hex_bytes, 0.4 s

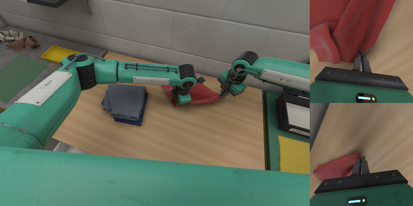R 334 588 421, -1 100 0, 47 1 -88, 5. L 116 618 394, -1 100 5, 22 5 -97, 6. Base. Head 5 57. Camera 1438, 0 84 54, 100 0 0

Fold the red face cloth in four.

7E780E74680981FA25FFF8027BF5DC7847FB8EEFFF800800800800800
